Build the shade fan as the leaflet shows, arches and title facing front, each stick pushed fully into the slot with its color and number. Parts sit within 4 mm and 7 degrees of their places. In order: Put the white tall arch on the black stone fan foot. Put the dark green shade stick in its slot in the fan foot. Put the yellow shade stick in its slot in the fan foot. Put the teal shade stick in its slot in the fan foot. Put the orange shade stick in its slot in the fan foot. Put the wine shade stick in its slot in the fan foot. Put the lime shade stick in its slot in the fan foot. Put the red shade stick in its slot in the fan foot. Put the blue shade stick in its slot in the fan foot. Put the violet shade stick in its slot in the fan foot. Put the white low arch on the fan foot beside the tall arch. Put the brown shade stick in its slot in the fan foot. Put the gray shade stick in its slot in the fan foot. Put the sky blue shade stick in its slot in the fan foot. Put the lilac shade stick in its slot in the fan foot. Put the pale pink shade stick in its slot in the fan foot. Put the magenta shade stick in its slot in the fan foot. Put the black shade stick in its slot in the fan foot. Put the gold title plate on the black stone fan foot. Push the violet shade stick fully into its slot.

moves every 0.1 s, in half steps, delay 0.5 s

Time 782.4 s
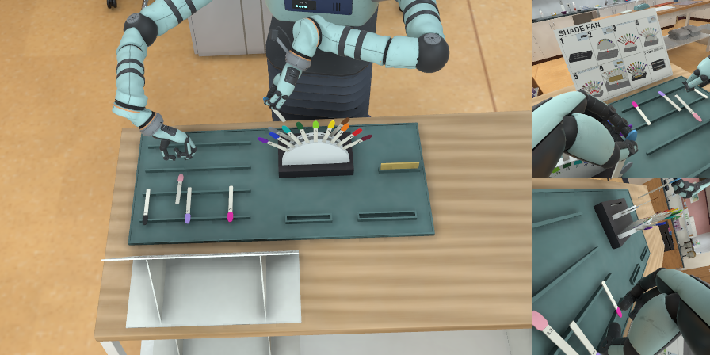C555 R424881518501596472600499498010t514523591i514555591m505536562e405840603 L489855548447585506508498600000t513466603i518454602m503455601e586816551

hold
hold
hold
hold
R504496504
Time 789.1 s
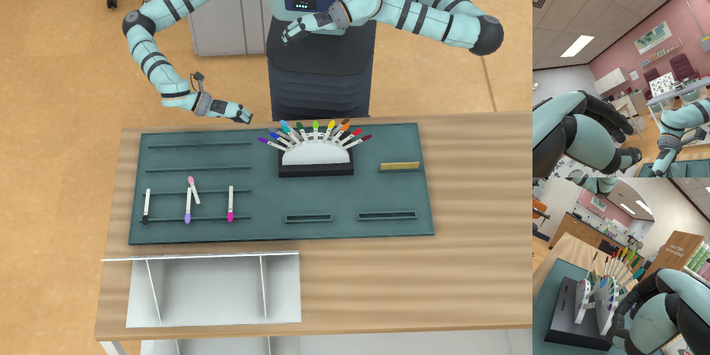C555 R470867548551586509579457457000t515534591i516542592m505537560e398844618 L501812564432574501563558552015t513475604i520447605m505447605e615812561

R495500495502510502500t500499499i500502499m500500501
R487502490506522503500t500493500i499509500m500500502
R480504486510534503500t500489501i499513500m500501503
R472504483509542505500t500491500m500501503
R466500480511548505500i499506500m500500502
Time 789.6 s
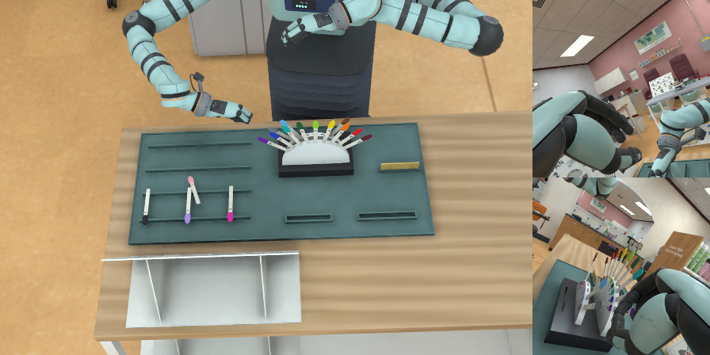C555 R470867548551585508579457456000t514534591i516543592m505537558e398845618 L501812564432574501563557553015t513475604i520447605m505447605e615812561

R462498479513552506500t500498500m500499502
R462496479511552507500
R462496479511550507500
R464496478513550506500
R467498474513552506500
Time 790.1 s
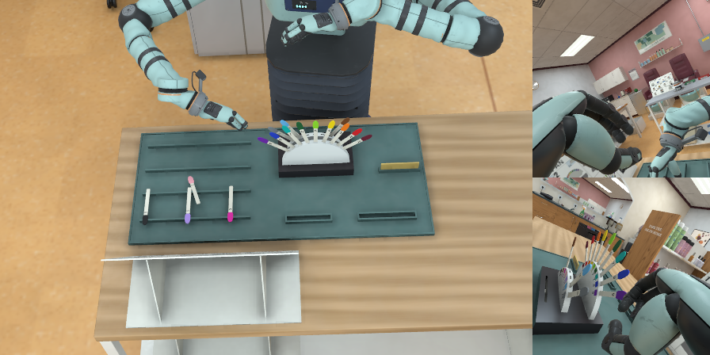C555 R463869543549587499561465429010t514524590i515555591m505537561e394838624 L501812564432574501563557553015t513475604i520447605m505447605e615812561

R467500472511552505500
R467502468511552507500
R472504466513554508500
R472506464513554508500
R474508465513552508500
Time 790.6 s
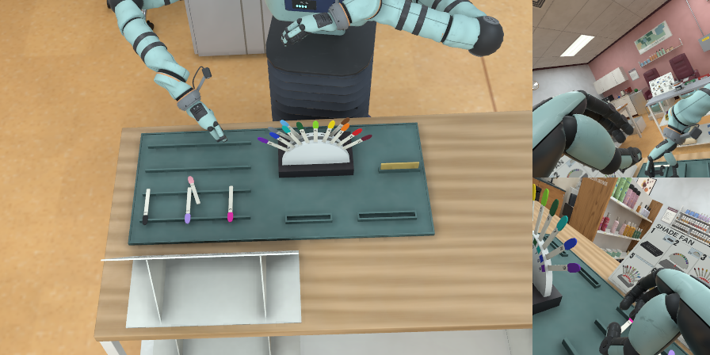C555 R452869536541590488520478405010t514523591i515556591m505536562e392824626 L501812564432574501563557553015t513475604i520447605m505447605e615812561

R476508463511552507500
R478510463513554508500
R478512463513554508500
R480516463513552508500
R482518464515552508500e548504431
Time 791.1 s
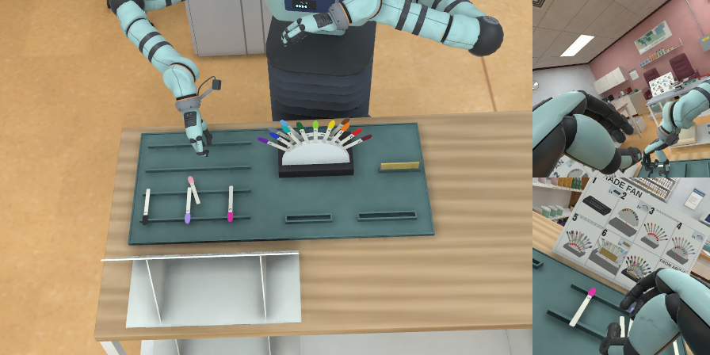C555 R443872526529594482473490404010t514523591i515556591m505536562e395826618 L501812564432574501563557553015t513475604i520447605m505447605e615812561

R482520462515552508500
R482520462513552508500
R484522466513552508500
R488526468515552508500
R490530469515552508500
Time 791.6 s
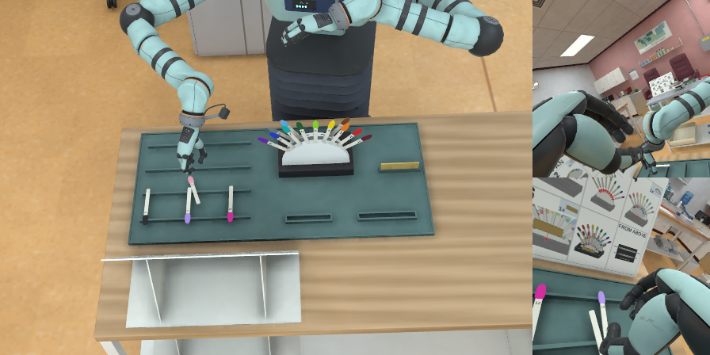C555 R436876515515597483430499429010t514523591i515556591m505536562e405828601 L501812564432574501563557553015t513475604i520447605m505447605e615812561

R491532473513550508500
R496530481511544507500
R499530492509536505500
R502528500508522503500
R503524506504510502500
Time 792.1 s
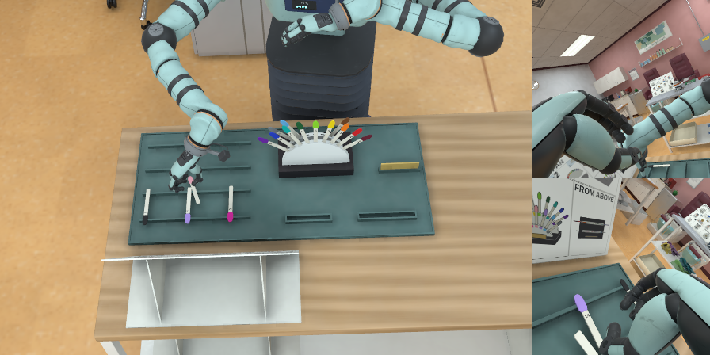C555 R431884504503600492404501472010t514523591i515556591m505536562e424831584 L501812564432574501563557553015t513475604i520447605m505447605e615812561

R501516508502504502500
R501504506
hold
hold
hold
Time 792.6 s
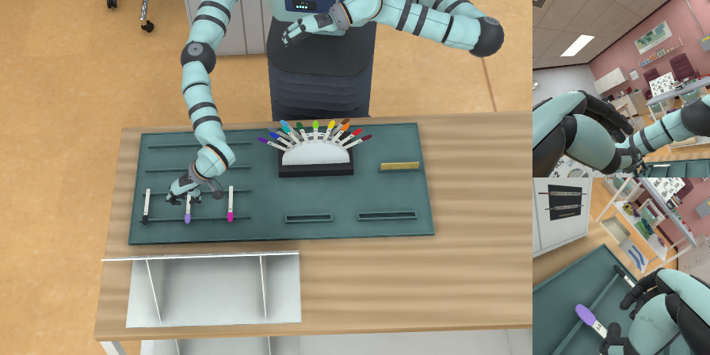C555 R430891500498600499400498499010t514523591i515556591m505536562e445836575 L501812564432574501563557553015t513475604i520447605m505447605e615812561

hold
R501498508
R501498510
hold
hold
hold
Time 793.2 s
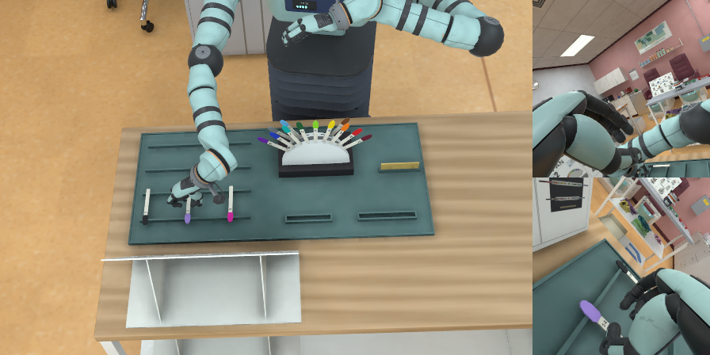C555 R430893501497600500400497500010t514523591i515556591m505536562e446836575 L501812564432574501563557553015t513475604i520447605m505447605e615812561

R499510506500500496500
R499524508
R499524508500498498500
R499518506
R499508506
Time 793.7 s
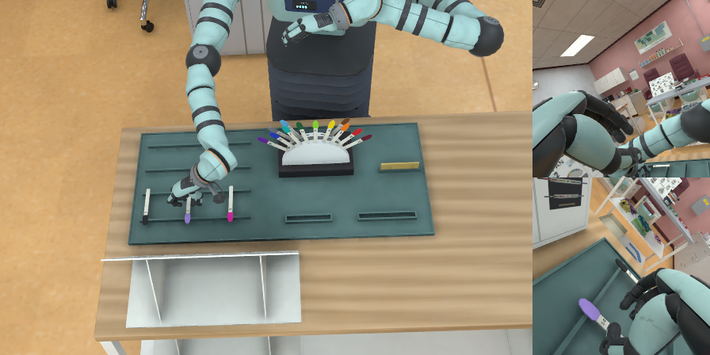C555 R430893501498600500400498500010t514523591i515556591m505536562e445837576 L501812564432574501563557553015t513475604i520447605m505447605e615812561

hold
hold
Rt500503500i500498500
R502496504t500505500i500495500
hold
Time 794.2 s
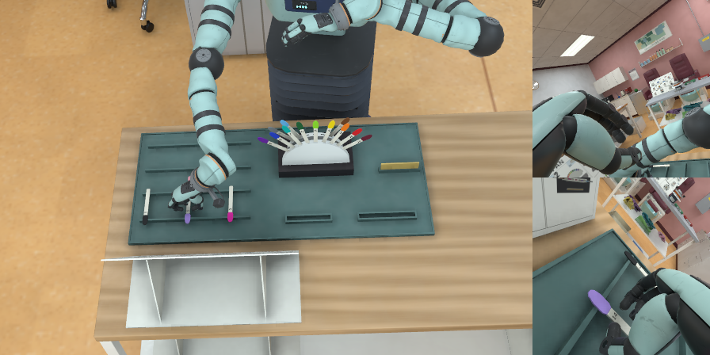C555 R430899502500600500400500499010t514523591i515556591m505536562e447840576 L501812564432574501563557553015t513475604i520447605m505447605e615812561

Ri500495500
R499496506i500495500
Rt500501500i500495500
Rt500501500i500495500
Rt500503500i501495500
Rt500500499i500499499
Rt501502498i501498498m500500498
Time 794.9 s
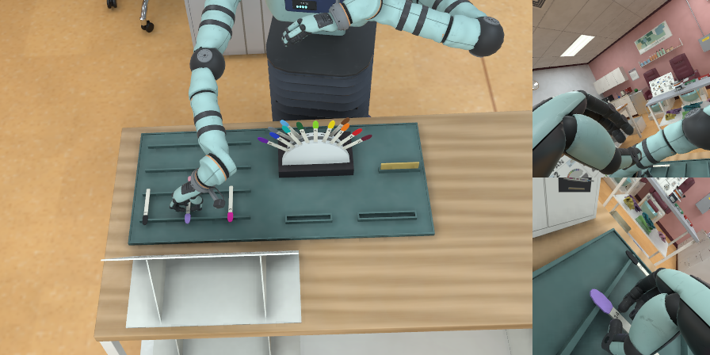C555 R430899501500600500400500499003t514528591i515551592m505536562e447840576 L501812564432574501563557553015t513475604i520447605m505447605e615812561

Rm500500497
Rt501504499i501496499
Rt500504499m500500497
Rm500500497
hold
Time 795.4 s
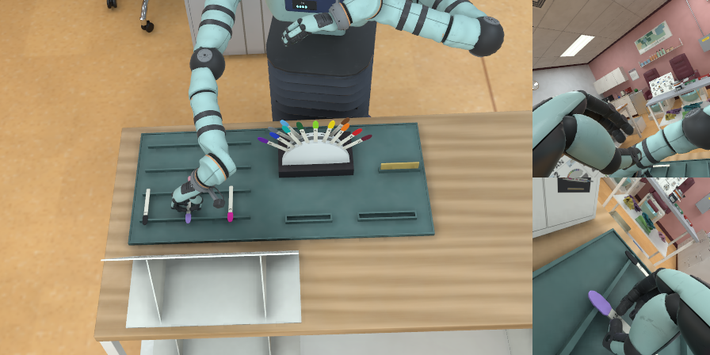C555 R430899502500600500400500499001t515528590i516547591m505536561e447840576 L501812564432574501563557553015t513475604i520447605m505447605e615812561

Rm500500498
hold
hold
R499488506
R499480506498500498500
R502472504
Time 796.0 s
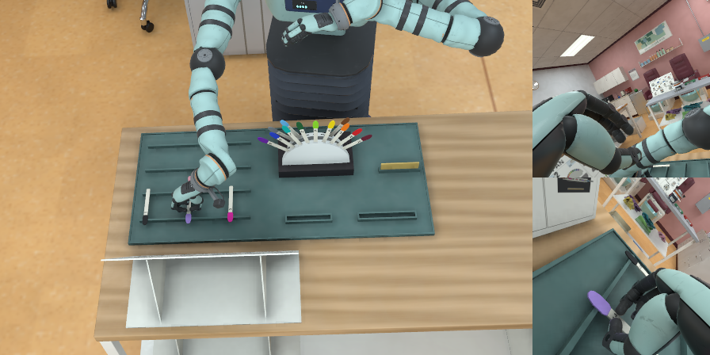C555 R430899502500600500400500499001t515528591i516546592m505536556e447840576 L501812564432574501563557553015t513475604i520447605m505447605e615812561

R501464506496496498500
R507448509489492495500
R514428514483488490500e425464523
R526406519479482488500e422452531
R540392523476480485500
R549388526474478485500
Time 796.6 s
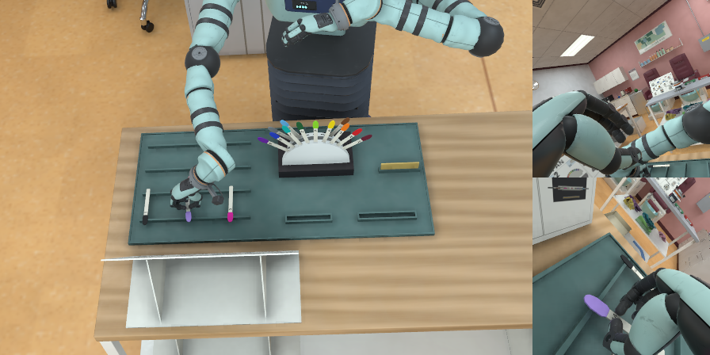C555 R430894501501600498400501498000t514528591i516546592m505536556e441837577 L501812564432574501563557553015t513475604i520447605m505447605e615812561

R555388527472478483500
R559390525472478483500
R561390525474478483500
R563390528474476483500
R561392527474476485500
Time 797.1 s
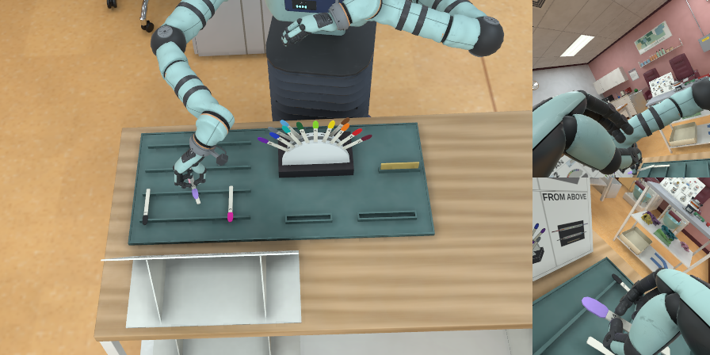C555 R441866506516596475403510478000t514528591i516546592m505536556e420825586 L501812564432574501563557553015t513475604i520447605m505447605e615812561

R556398525474478485500
R550408522476480485500
R538424517481484488500
R525446511487490492500
R515472506
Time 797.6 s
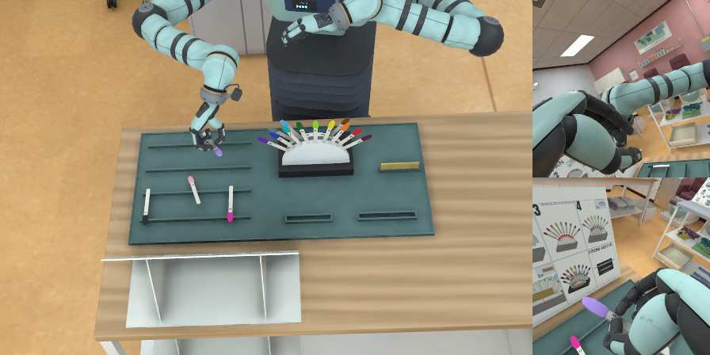C555 R458836512536583457412514454000t514528591i516546592m505536556e412815593 L501812564432574501563557553015t513475604i520447605m505447605e615812561

R506488503498498498500
hold
hold
hold
hold
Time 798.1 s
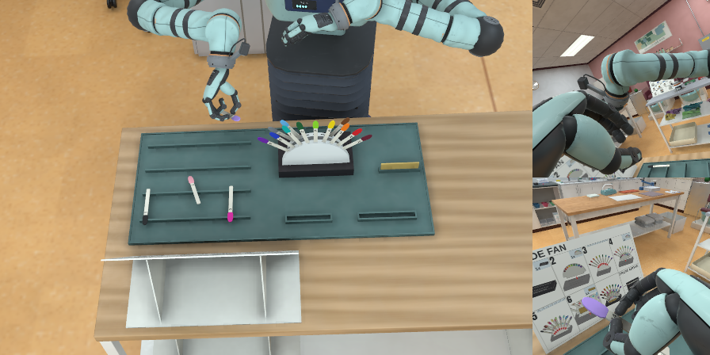C555 R466822515547574451419514444000t514528591i516546592m505536556e411811596 L501812564432574501563557553015t513475604i520447605m505447605e615812561

R500498502t502504499i500496497m500501499
R500498500
hold
hold
hold
L497496494508494501500
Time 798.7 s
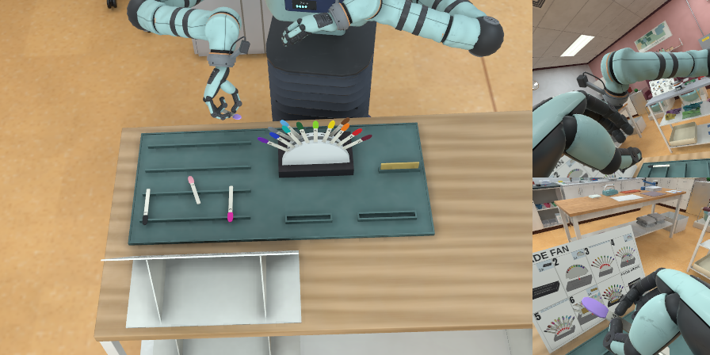C555 R465822515547574451419515443001t514528591i516546592m505537556e411811596 L501812564432574501563557553015t513475604i520447605m505447605e615812561

L492498483518486500500
L487498472528480501500
L484498466534474502500
L481500459538470500500
L481500457540468501500
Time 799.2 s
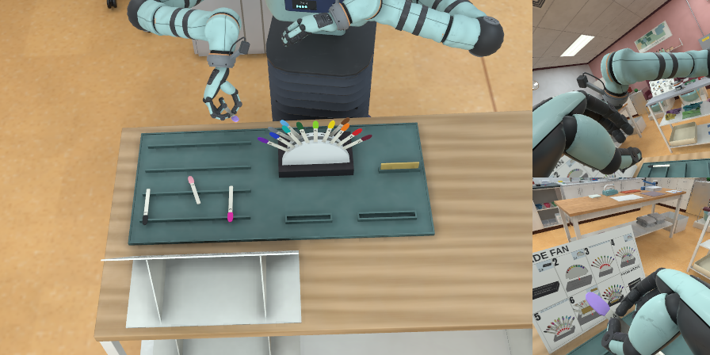C555 R465822515547574451419515444001t516528592i516546591m505537555e411811596 L501812564432573501562557554015t513475604i520447605m505447605e615812560

Rt500505497i500498499 L481498457542468503500
L481498457542468503500
L483498456540468501500
L483498456540466501500
L481500457542466501500
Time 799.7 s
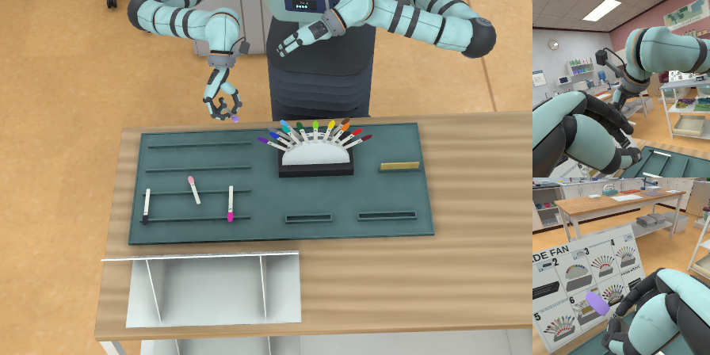C555 R465822515547574451419515444001t516528592i516546591m505537555e411811596 L496812553430571509544532584015t513475604i520447605m505447605e607809557

L481500457542468501500
L483498458540468503500
L483498458540468503500
L483498458540468501500
L483500458542468501500
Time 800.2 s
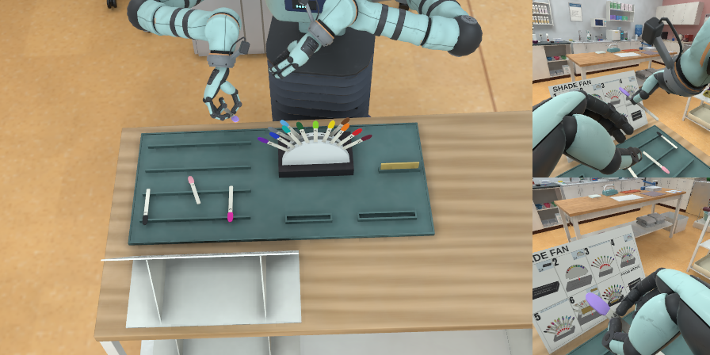C555 R465822515547574451419515444001t515528591i515547592m505537555e411811596 L490813540426565515514494599015t513475604i520447605m505447605e598804555

L483500458542468501500
L483498458540468501500
L483498458540468503500
L483498460540468503500
L484500462538468500500
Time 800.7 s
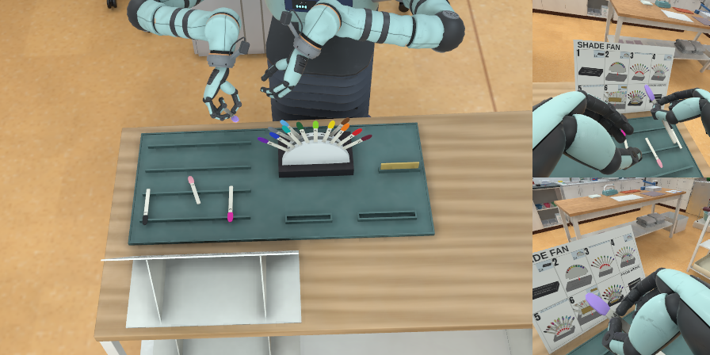C555 R465822515547574451419515444001t515528591i515547592m505537555e411811596 L484813527420557517486454588015t513475604i520447605m505447605e586799555

L486498466534472502500
L489498473526478501500
L492498481518484500500
L499498492510490501500
hold
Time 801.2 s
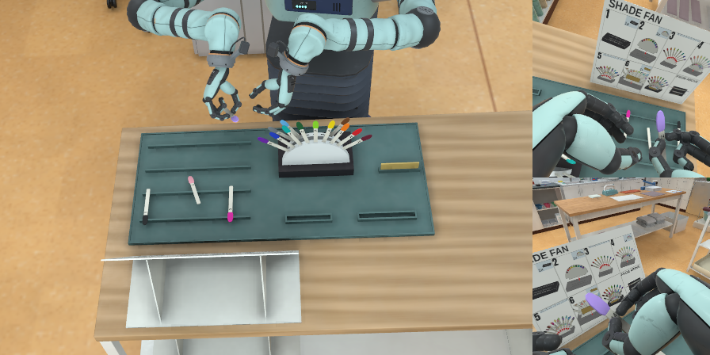C555 R465822515547574451419515444001t515529591i515547592m505537555e411811596 L479813515415550514464424555015t513475604i520447605m505447605e570796556

hold
hold
hold
hold
L494500501504504500500
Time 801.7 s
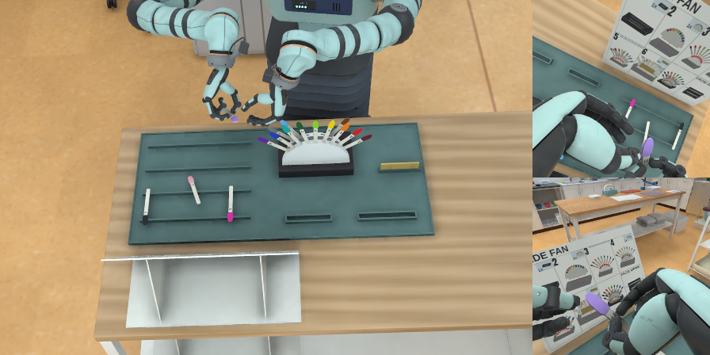C555 R465822515547573451419515444001t515529591i515547592m505537555e411811596 L476814510413548511459417537015t513475604i520447605m505447605e561796558

L486506498510508503500
L482510502509508505500
L479510506508506503500
L477510507
L479510510
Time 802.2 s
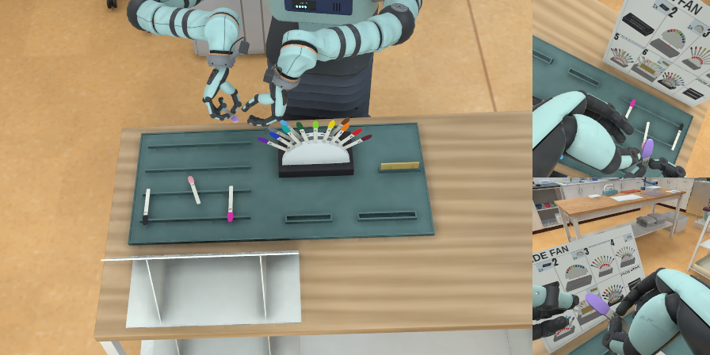C555 R465822515547574451419515444001t515529591i515547592m505537555e411811596 L475814510413547513460416536015t513475604i520447605m505447605e560796558

L489504509500500502500
hold
Rt499504498i501496498
hold
hold
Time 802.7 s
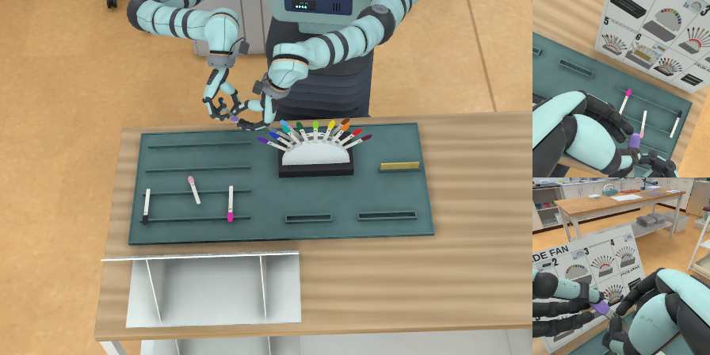C555 R465822515547573451419515444001t515529591i515547592m505537555e411811596 L469817510413545519463413533015t513475604i520447605m505447605e550798561

hold
L505498507
hold
hold
L505496505
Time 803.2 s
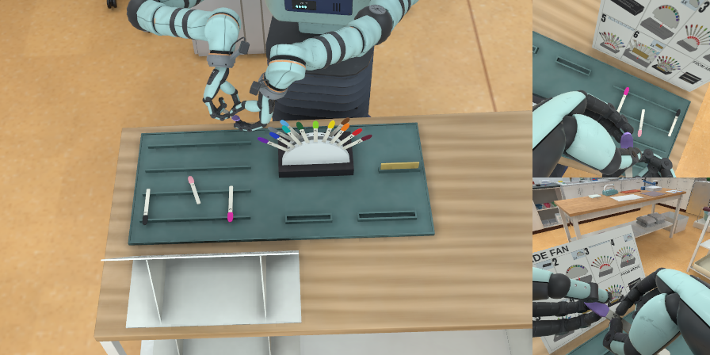C555 R465822515547574451419515444001t514529591i516547592m505537555e411811596 L469817510412544519463413533015t513475604i520447605m505447605e549799561

hold
hold
L507498507
L509498509
hold
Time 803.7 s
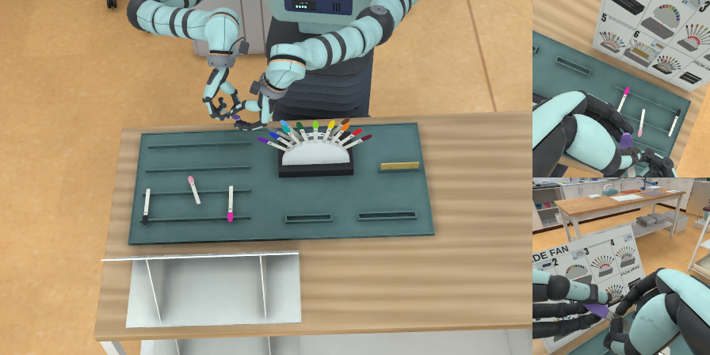C555 R465822515547574451419515444001t514529591i516547592m505537555e411811596 L469817511412544519463413533015t513475604i520447605m505447605e550799561

L505498505
hold
hold
Lt500497500i499503499m499503499
Lt500496500
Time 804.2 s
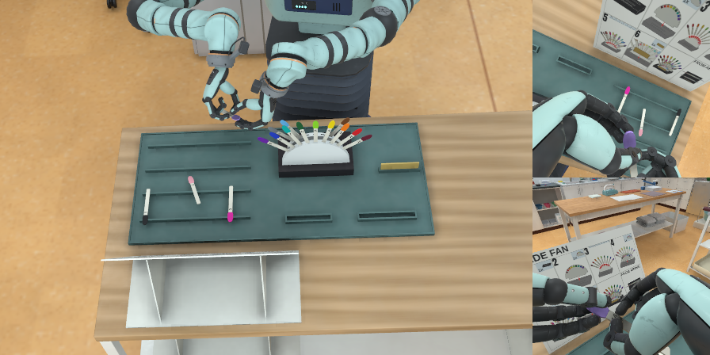C555 R465822515547574451419515444001t514529591i516547592m505537555e411811596 L469817511412544519463413533015t513475604i520447605m505447605e552799560

Rt501503499 Li499503499m499503499
Lt500495499i499503499m499503499
Lt500494499i499503499m500503499
Li500503499m500503499
Lt501495499i500503499m500503499
Lt501495499i500503499m500503499
Lt501495498i500503498m500503498
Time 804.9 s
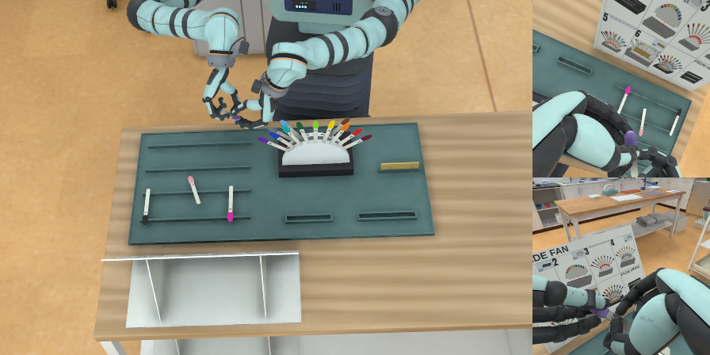C555 R465822515547573451419515444001t514528591i516546592m505537555e411811596 L470818511412544519463413533007t513470604i518451604m504451604e553799560

Lt501494498i500503499
Lm500503498
Lm500503498
Li499503499
Lm500503498
hold
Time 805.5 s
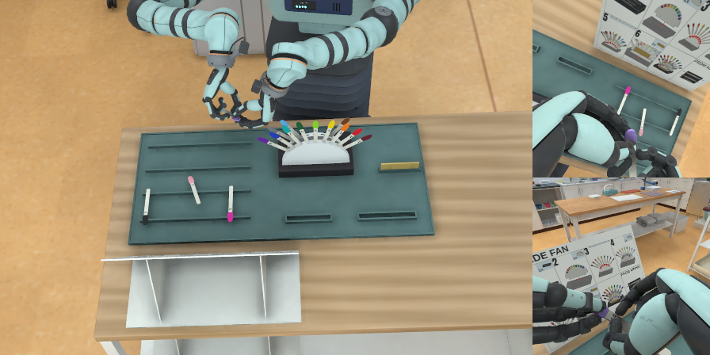C555 R465822515547573451419515444001t515528591i516546592m505537555e411811596 L469818511412544519463413533000t514465603i518454602m504454602e553799560

L506496503
Rt501504498
L504496502
hold
hold
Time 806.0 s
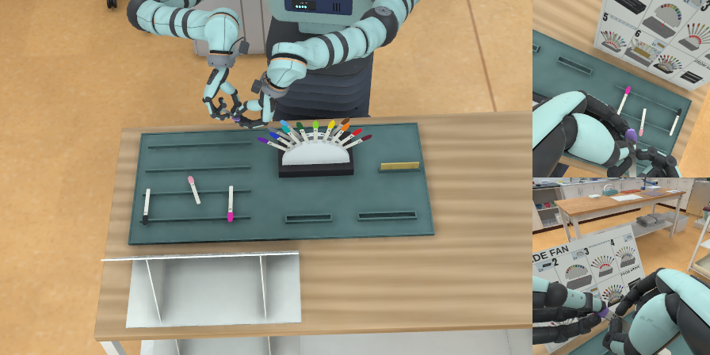C555 R465822515547573451419515444001t515528591i516546592m505537555e411811596 L469818511412544519463413533000t514465603i518454603m504455601e553799560

Rt500502499i500498499
Rt499500500i500499500
Rt500499500i500501500
Rt500498500i500502500
Rt500497500i500503500
